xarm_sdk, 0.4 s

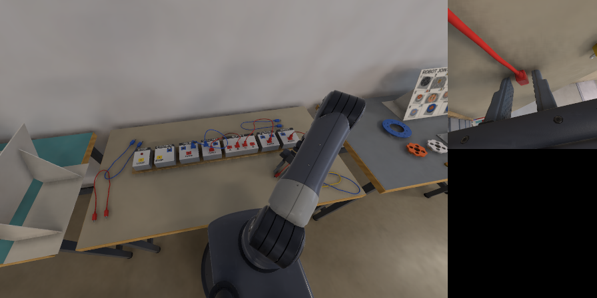R 352 -203 18, -33 65 -69, -89 -45 0, 28. Base. Head -10 54. Camera 13 139 770, 58 -10 -81, -18 -98 0
arm.set_servo_cartesian([351.5, -203.2, 17.6, 179.8, 46.5, -63.4])
arm.set_gripper_position(215)
base.move(0.0, 0.0, 0.0)
head.move(-10.1, 54.0)

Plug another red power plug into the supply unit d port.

arm.set_servo_cartesian([352.0, -203.0, 17.0, 179.8, 46.5, -63.9])
arm.set_gripper_position(0)
base.move(0.1, -0.2, 0.0)
head.move(-10.0, 54.1)
